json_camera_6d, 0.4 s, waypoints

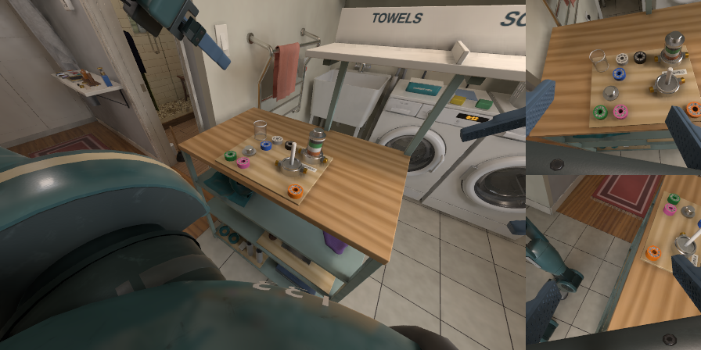R 267 -2 199, -72 25 64, 11 -88 46, 110. L -109 -246 326, 37 0 93, 64 72 -26, 110. Base. Camera 439, 0 -74 -67
{"right": {"position": [0.267, -0.002, 0.199], "rotation": [-0.683, -0.402, -0.610, 0.106, -0.881, 0.461], "gripper": 0.110}, "left": {"position": [-0.109, -0.246, 0.326], "rotation": [0.671, -0.693, -0.266, 0.642, 0.721, -0.259], "gripper": 0.110}, "base": [0.000, 0.000, 0.000]}

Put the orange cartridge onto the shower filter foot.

{"right": {"position": [0.269, -0.003, 0.202], "rotation": [-0.681, -0.405, -0.610, 0.106, -0.879, 0.464], "gripper": 0.110}, "left": {"position": [-0.108, -0.246, 0.329], "rotation": [0.672, -0.692, -0.263, 0.641, 0.722, -0.261], "gripper": 0.110}, "base": [0.053, -0.001, 0.124]}
